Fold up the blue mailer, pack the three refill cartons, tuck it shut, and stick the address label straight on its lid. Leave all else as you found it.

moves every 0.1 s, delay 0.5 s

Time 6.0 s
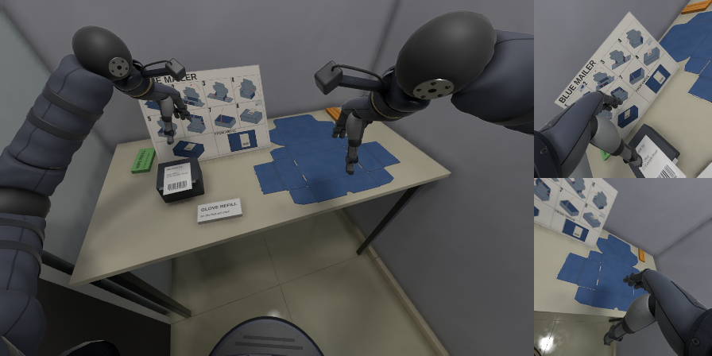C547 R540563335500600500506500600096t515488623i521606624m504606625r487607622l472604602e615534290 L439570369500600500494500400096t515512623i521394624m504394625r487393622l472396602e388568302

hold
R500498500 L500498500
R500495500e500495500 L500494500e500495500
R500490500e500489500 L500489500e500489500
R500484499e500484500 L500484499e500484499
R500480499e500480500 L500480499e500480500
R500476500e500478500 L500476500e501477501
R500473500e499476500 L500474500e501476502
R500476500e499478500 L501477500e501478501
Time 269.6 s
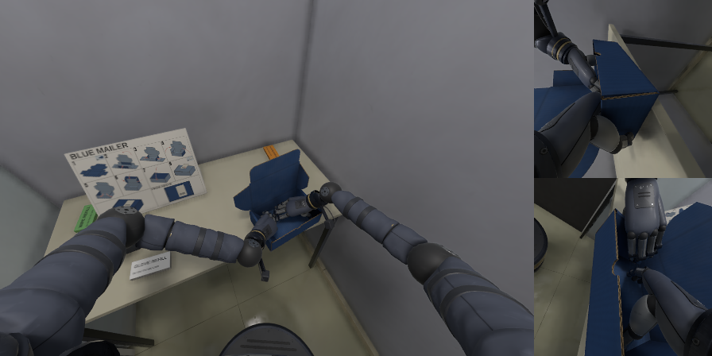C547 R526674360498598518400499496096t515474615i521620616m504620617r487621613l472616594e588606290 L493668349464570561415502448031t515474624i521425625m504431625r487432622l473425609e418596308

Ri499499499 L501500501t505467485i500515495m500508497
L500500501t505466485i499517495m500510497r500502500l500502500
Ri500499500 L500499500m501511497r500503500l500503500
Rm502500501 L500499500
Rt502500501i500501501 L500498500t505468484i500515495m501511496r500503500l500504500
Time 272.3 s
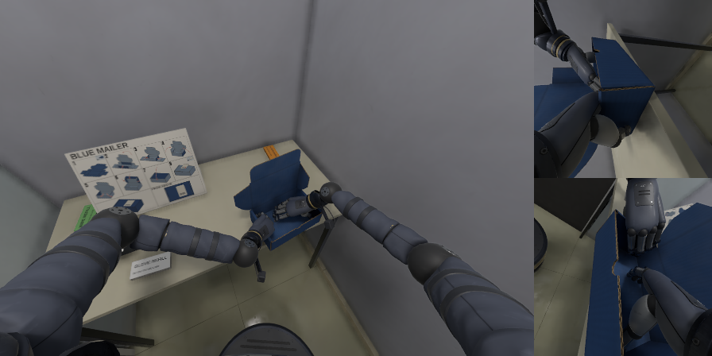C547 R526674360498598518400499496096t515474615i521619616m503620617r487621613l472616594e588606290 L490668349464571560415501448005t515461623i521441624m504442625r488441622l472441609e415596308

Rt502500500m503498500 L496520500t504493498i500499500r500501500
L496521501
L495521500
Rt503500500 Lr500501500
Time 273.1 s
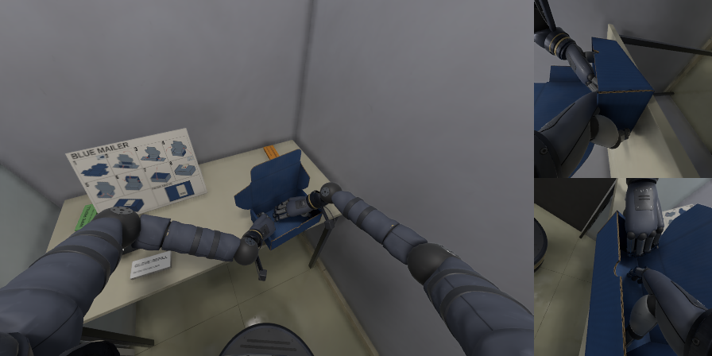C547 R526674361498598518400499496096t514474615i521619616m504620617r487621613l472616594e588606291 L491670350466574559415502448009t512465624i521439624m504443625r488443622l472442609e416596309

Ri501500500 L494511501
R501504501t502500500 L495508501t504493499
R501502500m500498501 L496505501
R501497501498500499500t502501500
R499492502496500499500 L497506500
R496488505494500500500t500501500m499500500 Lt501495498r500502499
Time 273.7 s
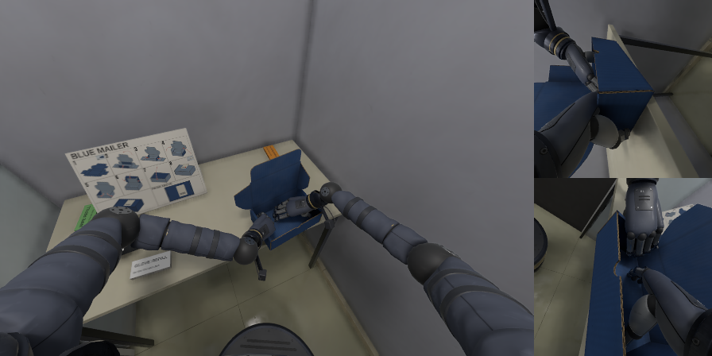C547 R526673361498598518400499496096t515474615i521619616m505620617r487621613l472616594e588606291 L491670349466574558415502448009t512465624i521439624m504443625r488443622l472442609e415596308

R494488506492499500500t498500500m499501499 Lt500494498i500501500m500502499r500503499l500501500
R494491506492499499500
R495495504494500499500
Rm500501500
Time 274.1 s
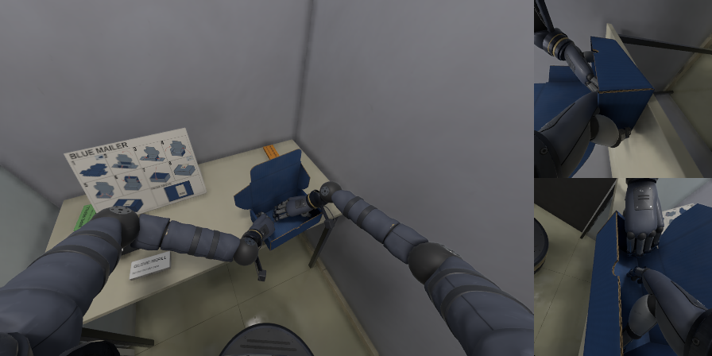C547 R526673360499599517400500496096t516474615i521619616m505619617r487621613l472616594e588605290 L491669349464573559415501448008t514464624i521439624m504442625r488442622l472442609e415595308

R499500501499500500500
Rl499502498
Lt499493498
R500500501
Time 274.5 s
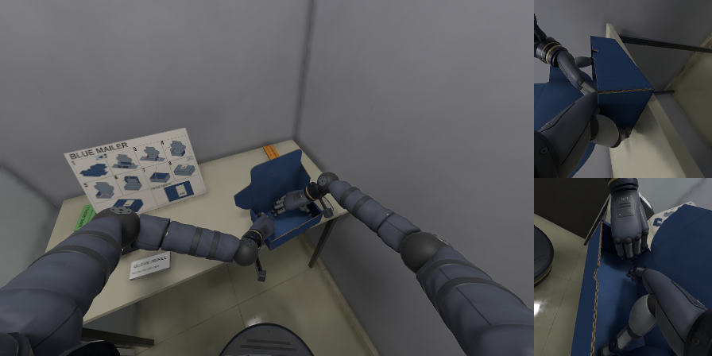C547 R524668361499600507400500495096t516474615i522619616m504619617r487621613l472616594e584602295 L491669349464572559415501448008t514464624i521440624m504442625r487442622l472442609e415596307

Rl499501499
R500501502l499502498
R500501502
hold
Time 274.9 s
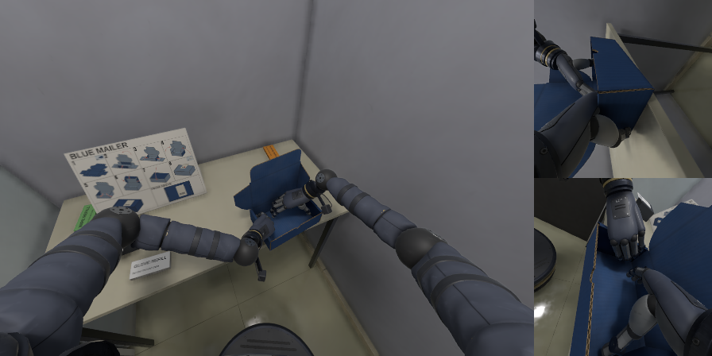C547 R523667362500600504400500495096t515474615i522619616m504620617r487621613l472615594e582601297 L490669349464572559415500448008t514464624i521440624m504442625r487443622l472442609e415596307

hold
Ri499500500m500499500l500499501
Rt500503502i498497503m500483503r500491503 Lt499493498
Rt500507505i495492506m500446493r500457503l500483509
Rt500511507i495488507m501431472r502427479l503446507
Rt502511506i496489505m502445458r502433454l506428480
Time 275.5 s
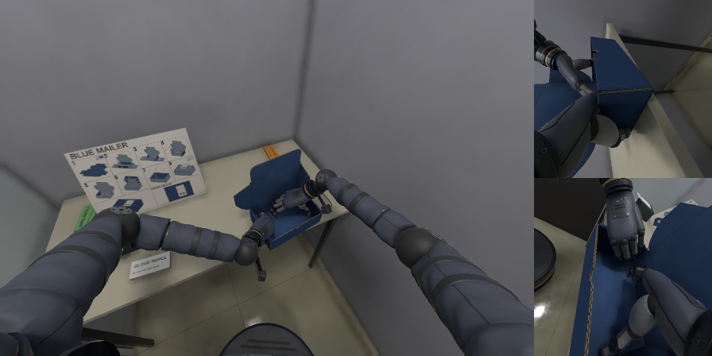C547 R524667362500600504400500495096t515474615i522619616m504620617r487621613l473615594e582601297 L491669349464572559415500448008t514464624i521440624m504442625r487443622l472442609e415596308

Rt501508504m502474464r504463455l506445457
Rt500504501r502491475l505476461
hold
Rr500500494l501500494
Rm500500499l501501496
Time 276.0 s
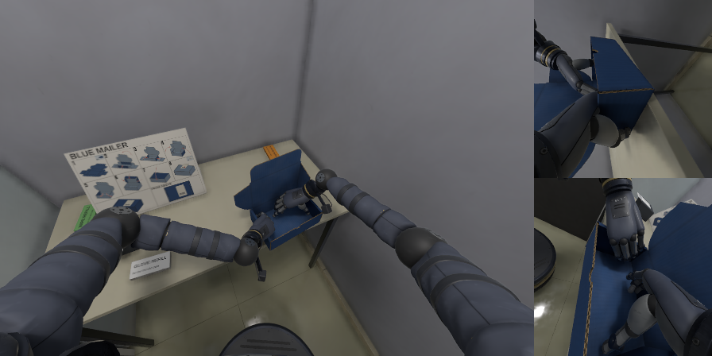C547 R524667362500600504400500495096t515480620i517613621m504569611r486577615l473594605e582601297 L491669349464572559415500448008t513464624i521440624m504442625r487443622l472442609e415596307

Rr500500498l501500498
Rr500500499l500500498
Rl500500499 Ll501500500
hold
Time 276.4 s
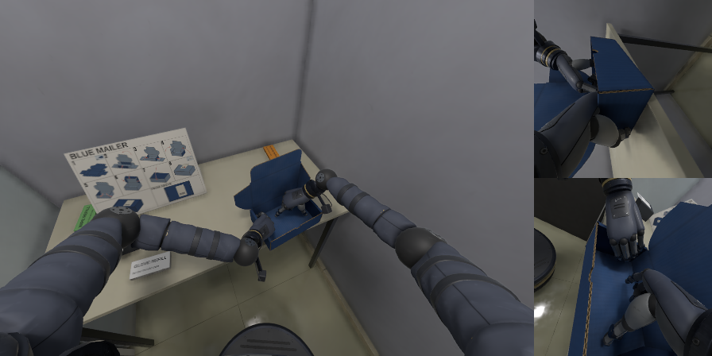C547 R524667362500600504400500495073t516487623i515606623m506544575r490540571l478538564e582601297 L491669349464572559415501448008t513464624i521440624m504442625r487443622l472442609e415596307

R500501501 L497506500t499496499m500501500r500502499
R499502503 L497504500502501502500t500499500m500501500r500501500l499500500
R499504504 L497503501t500501500i500498500m500499500r500499500l499499500
R498507505 L497501502502501501500t500503500i500497500m500497500r500497500l499497500
R499509505 L498498501501501501500t500504500i500495500m500495500r500495500l500495500
R499509503 L499494499t500509500i500492501m500491500r500490500l500490500
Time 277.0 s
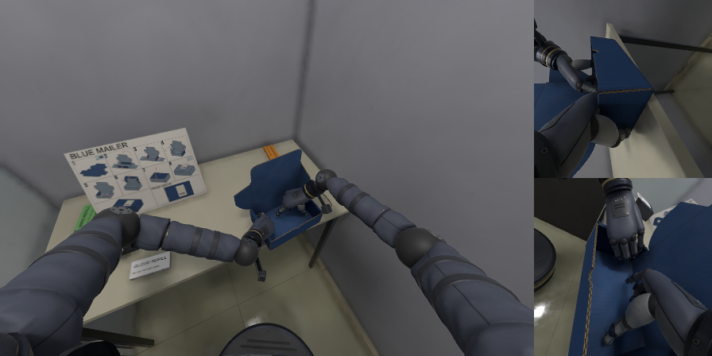C547 R524668362500600504400500495073t516488623i515606623m506544574r490540566l479539560e582601297 L491669349464572559415501448008t513464624i521440624m504442625r487443622l473442609e415596307

R500508501500501500500 L501487497t501516500i500484501m500484500r500487500l500483500e499492504
R500506500 L503478495t501522500i500477501m500480500r501483500l501478500e498488506
R500505500t500501501 L503471493t501526500i500473501m500477501r500478500l500476498e496488505
R501505500t500501501 L502468492500499498500t501520500i500482500m500481500l501484498e493488504
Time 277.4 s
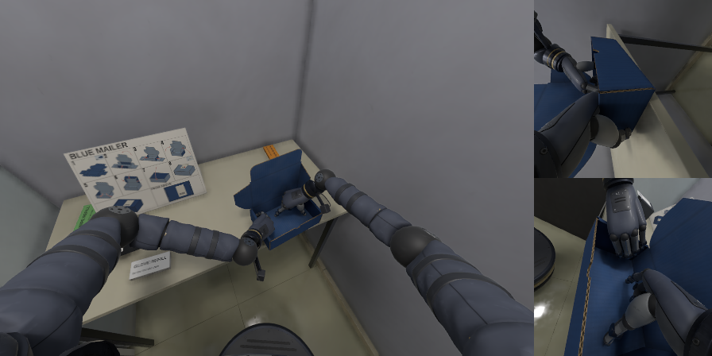C547 R523670363500600504400500495072t516488623i515606623m506544574r490540566l479539560e580601298 L490668349465571561414501449012t513466624i521438624m504440625r487441622l472440609e415595307

L499469491499496494500i500493500r500485499
Rt500502501 L494474489497492488500i500500499l501497499
Rt500503501i500499501 L487479488496488482500l500497499
L480485488495484477500r500498500
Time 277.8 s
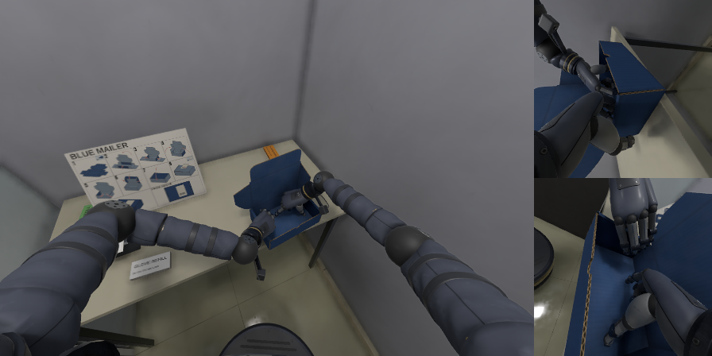C547 R523672364499600504400500496073t515487622i515606623m506544574r490540566l479539560e577602299 L491661348465571561414500450050t514485625i521418626m504422625r488424622l472419610e414592309

L477488487494481474500e467504475
Rt500503501 L476490487494481473500e467503472
Ri500498500 L476490489494482473500e467501469
Rt500504501i499497500 L475492492494482472500e467497468
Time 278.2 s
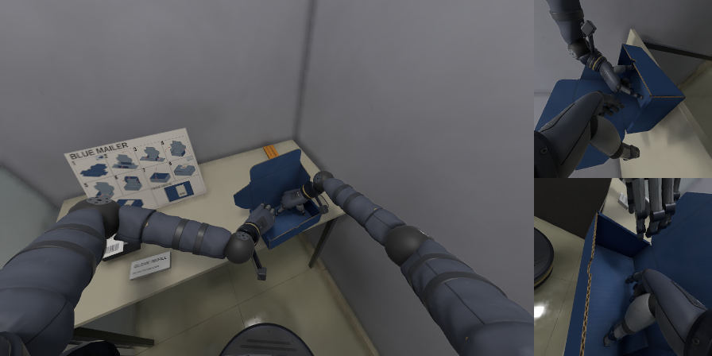C547 R523672365500600504400500496074t515486622i515606623m506544574r490540566l479539560e577602299 L490648343470577556419510442079t515501625i521406626m504407625r488407622l473407608e409588309

L473493498493483472500
Ri499496501 L472495506492485471500
Rt500505501i500494502 L471497513492487470500
Ri500492503 L470499517492488470500
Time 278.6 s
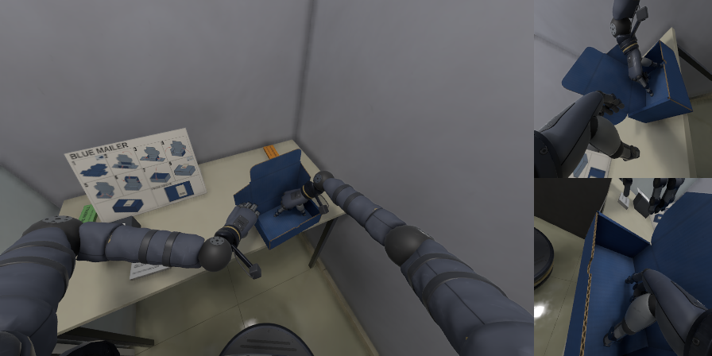C547 R523672365500600504400500496074t515486623i516606624m506544574r490540566l479539560e577602299 L480643336489590543446531422080t515501625i521406625m504406625r488405622l472404607e394590298

Rt500505502i500490503 L471500520492487470500
Rt500506502i500488503 L474501523493485471500e489491483
Ri500488503 L479502527493483473500
Ri500487503 L485502533494480475500
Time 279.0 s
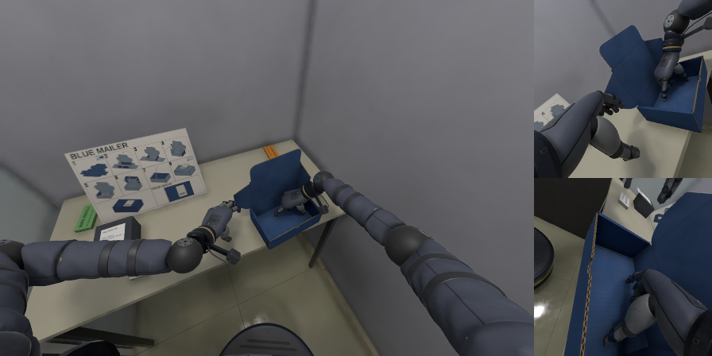C547 R523672365500600504400500496074t515486622i515606623m506544574r490540566l479539560e577602299 L470640336520592534483537409080t515501625i521406625m504406625r488405622l472404607e380587284

Rt500507502 L489502535495478477500
L491502535495477479500
L492502531496480483500
Rt500507502 L495502522497486488500
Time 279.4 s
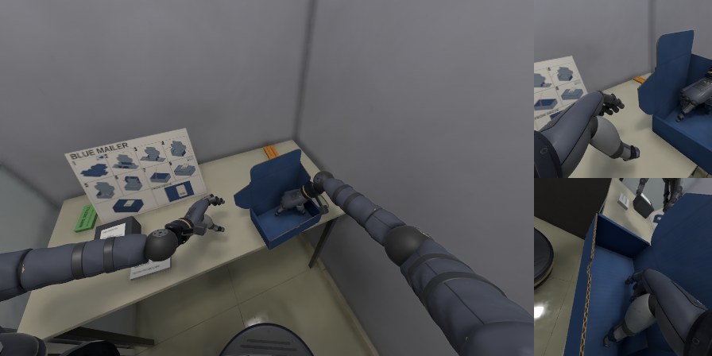C547 R523672365499600504400499496073t515486622i515604624m506544574r490540566l479539560e577602299 L459640345552579532517527405080t515501625i521406625m504406625r488405622l472404607e372581272

L497502513498491493500
Rt500508502
Ri501489502
L501500501
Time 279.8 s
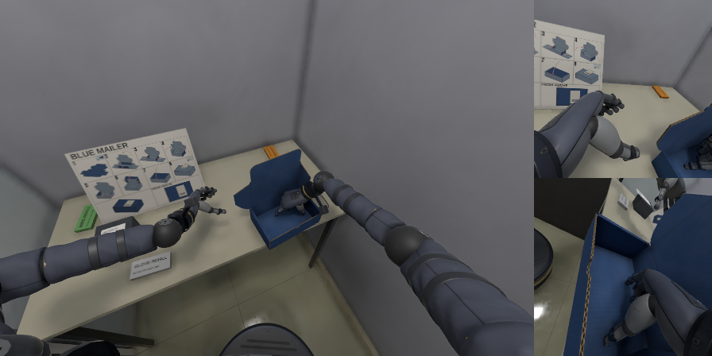C547 R523672365499600504400499496072t515487622i515602624m506544574r490540566l479539560e577602299 L454640360564562545553507415080t515501625i521406625m504406625r488405622l472404607e374587273

hold
Rt500507502
hold
R502507499
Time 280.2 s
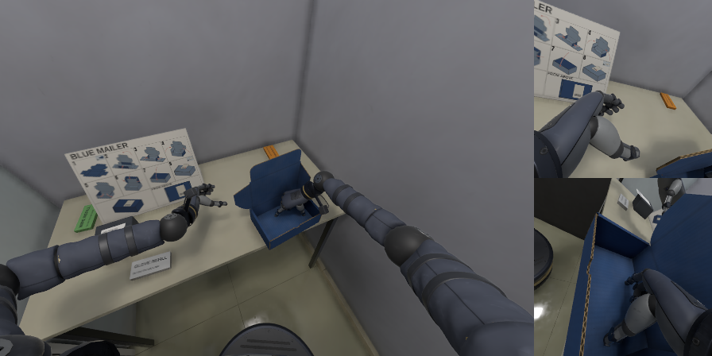C547 R523672365499600504400499496071t515487623i515602625m506544574r490540566l479539560e577602299 L453640365564557551562500421080t515501625i521406625m504406625r488405622l472404607e377591275

Ri501491502
hold
Rt500506501
Rt500504500
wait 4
Rt501502500
hold
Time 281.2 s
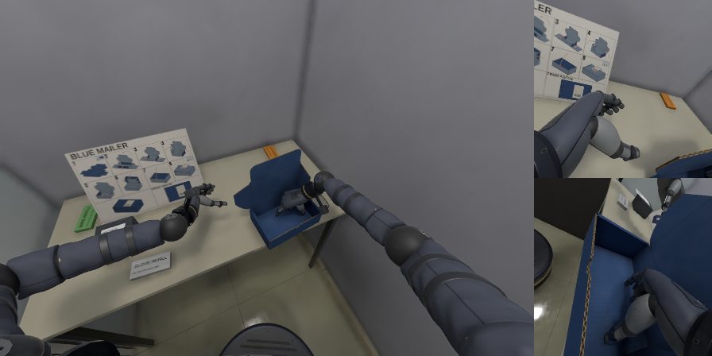C547 R523672365498600504400498496068t515489623i515600625m506544574r490540566l479539560e577602299 L453640365564557551562501421080t515501625i521406625m504406625r488405622l472404607e377591275

hold
L505501503e502500505
L511501505e505502509
Ri502492502 L517501507
L521500508
L521500506
L518500502
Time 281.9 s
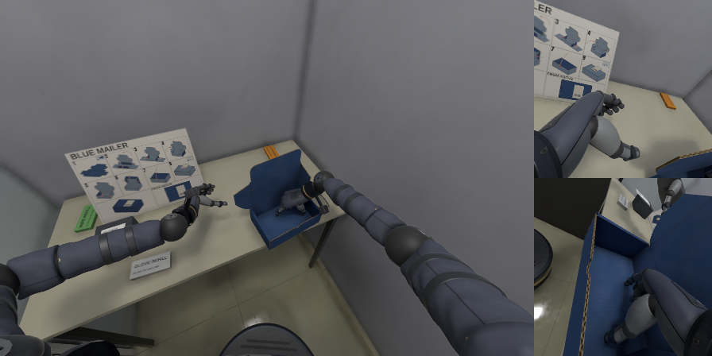C547 R523672365498600504400499496067t515490622i515599625m506544574r490540566l479539560e577602299 L453640365564557551562501421080t515501625i521406625m504406625r488405622l472404607e377591275

L513501494
L510501487
Ri501493502 L510501484
L511503484
